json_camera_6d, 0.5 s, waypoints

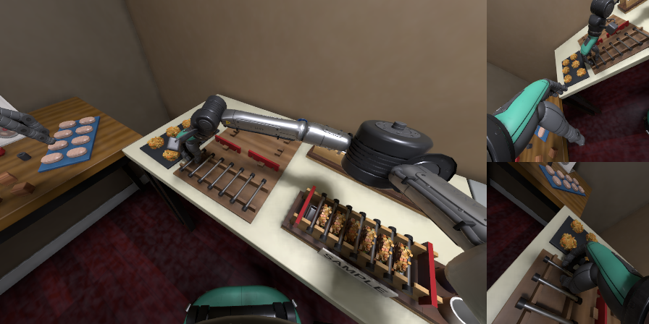R -166 -12 536, 0 67 75, -83 -41 37, 17, tips 15 31 124, 24 63 126, 6 63 125, -10 40 66, -21 39 59. L -404 -6 277, 0 67 74, -41 68 -61, 96, tips 15 12 123, 21 -106 124, 4 -106 125, -13 -107 122, -28 -104 102. Base. Camera 423, 0 -67 -74
{"right": {"position": [-0.166, -0.012, 0.536], "rotation": [-0.552, 0.621, -0.556, -0.834, -0.413, 0.366], "gripper": 0.017, "thumb": [0.015, 0.031, 0.124], "index": [0.024, 0.063, 0.126], "middle": [0.006, 0.063, 0.125], "ring": [-0.010, 0.040, 0.066], "little": [-0.021, 0.039, 0.059]}, "left": {"position": [-0.404, -0.006, 0.277], "rotation": [0.914, 0.300, -0.273, -0.406, 0.677, -0.614], "gripper": 0.096, "thumb": [0.015, 0.012, 0.123], "index": [0.021, -0.106, 0.124], "middle": [0.004, -0.106, 0.125], "ring": [-0.013, -0.107, 0.122], "little": [-0.028, -0.104, 0.102]}, "base": [0.000, 0.000, 0.000]}

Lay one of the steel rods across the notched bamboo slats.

{"right": {"position": [-0.166, -0.011, 0.536], "rotation": [-0.552, 0.621, -0.556, -0.834, -0.413, 0.366], "gripper": 0.007, "thumb": [0.015, 0.035, 0.124], "index": [0.024, 0.056, 0.126], "middle": [0.006, 0.058, 0.125], "ring": [-0.010, 0.040, 0.066], "little": [-0.021, 0.039, 0.059]}, "left": {"position": [-0.404, -0.006, 0.276], "rotation": [0.914, 0.300, -0.273, -0.406, 0.677, -0.614], "gripper": 0.096, "thumb": [0.015, 0.012, 0.123], "index": [0.021, -0.106, 0.124], "middle": [0.004, -0.106, 0.125], "ring": [-0.013, -0.107, 0.122], "little": [-0.028, -0.104, 0.102]}, "base": [0.000, 0.000, 0.000]}
